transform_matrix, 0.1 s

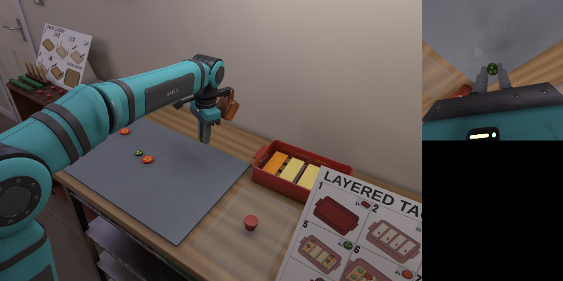R 622 256 116, -1 1 -100, 8 100 1, 22. Camera 208 -360 620, 48 67 -57, 82 -56 3
matrix: -0.997 0.076 -0.007 0.622 0.076 0.997 0.012 0.256 0.008 0.011 -1.000 0.116; gripper: 0.022

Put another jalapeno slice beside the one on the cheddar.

matrix: -0.995 0.102 0.000 0.671 0.102 0.995 0.001 0.182 0.000 0.001 -1.000 0.115; gripper: 0.020
